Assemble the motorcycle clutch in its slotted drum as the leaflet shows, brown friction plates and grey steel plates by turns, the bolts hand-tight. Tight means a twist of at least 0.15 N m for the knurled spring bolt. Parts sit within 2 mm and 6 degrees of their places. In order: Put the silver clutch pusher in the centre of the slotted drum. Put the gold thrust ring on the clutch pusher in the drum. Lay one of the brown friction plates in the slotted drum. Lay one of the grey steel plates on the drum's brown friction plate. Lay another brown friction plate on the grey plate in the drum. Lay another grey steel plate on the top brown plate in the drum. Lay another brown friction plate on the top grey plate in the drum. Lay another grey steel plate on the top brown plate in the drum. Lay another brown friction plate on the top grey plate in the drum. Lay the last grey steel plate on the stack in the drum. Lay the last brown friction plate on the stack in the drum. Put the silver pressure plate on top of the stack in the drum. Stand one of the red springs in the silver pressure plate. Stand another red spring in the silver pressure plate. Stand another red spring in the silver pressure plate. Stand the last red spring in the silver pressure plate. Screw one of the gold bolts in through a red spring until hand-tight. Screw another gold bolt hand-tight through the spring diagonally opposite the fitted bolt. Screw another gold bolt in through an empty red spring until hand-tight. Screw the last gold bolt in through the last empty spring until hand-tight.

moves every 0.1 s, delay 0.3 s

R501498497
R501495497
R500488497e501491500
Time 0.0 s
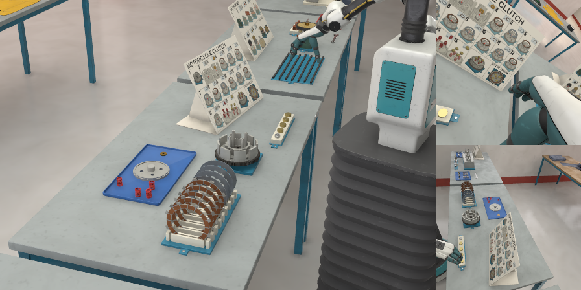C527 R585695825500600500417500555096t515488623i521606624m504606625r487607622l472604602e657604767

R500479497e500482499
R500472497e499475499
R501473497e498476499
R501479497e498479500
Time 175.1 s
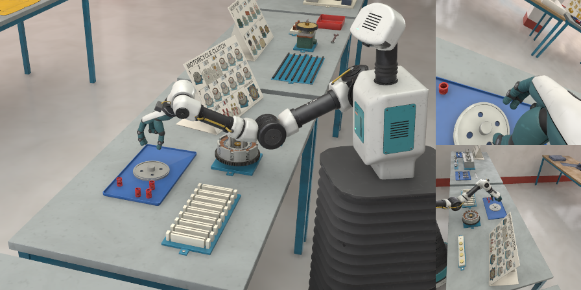C527 R442732703493599489415500552047t515516625i523578625m506578625r490540566l479539560e542714696

hold
hold
R501498499
hold
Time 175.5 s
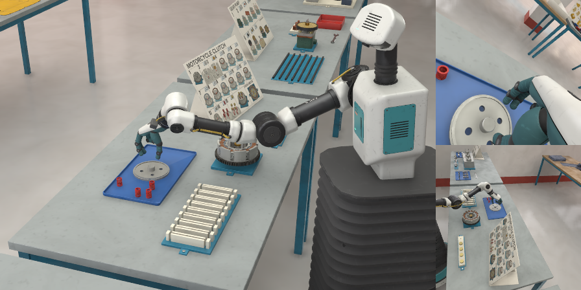C527 R441740704500600500413500549047t515516625i523578625m506578625r490540566l479539560e541711695

hold
R502506496500502500500t500506500i500495500m500495500
R503514493500503500500
R503520492500503500500i500495500
R502519495500503500500t500505500i500495500m500495500
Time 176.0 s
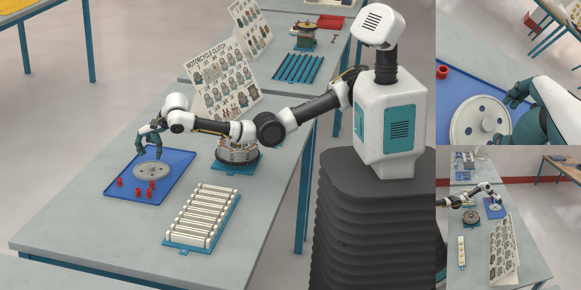C527 R441740703500600500413500549047t515516625i523578625m506578625r490540566l479539560e541711695

R502517497t500504500i500495500m500495500
R502513499t500504500i500495500
R502507499t500505500i500495500m500495500
Rt500505500i500495500m500495500
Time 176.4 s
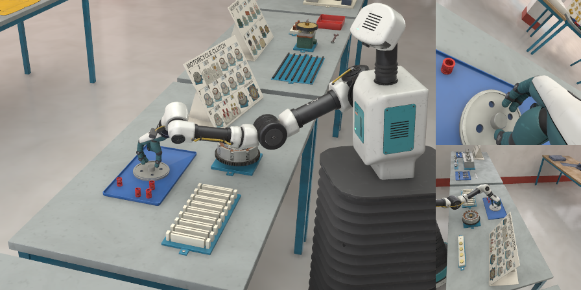C527 R441748701500600500415500552034t515522625i523571625m506571625r490540566l479539560e542712693

R501499499t500505500i500495500
Rt500500499i500495500m500495500
Ri500494500m500495500
Rt500503499i500499499m500500499
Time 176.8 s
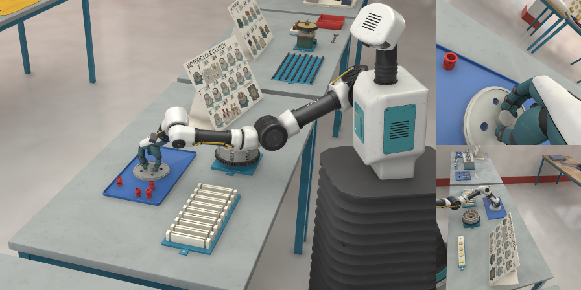C527 R442751701500600500415500553023t515527625i523565626m506565625r490540566l479539560e542714693

Rt501513497i500496498m500498498r500500499l500500499
Rt502521495i499494497m500495497r500500497l500500497
Rt502524493i498490497m500491497
Rr500500497
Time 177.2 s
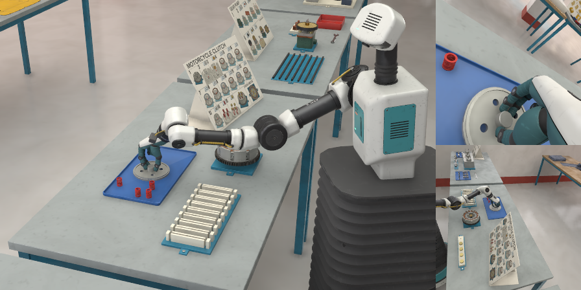C527 R441751701500600500415500553021t515526624i524562626m506562625r490540566l479539560e542713693

Rt502521493i498489496r500500497l501501497
R502497500m499491496
R503497500r500500497
Rr500500497l500500498
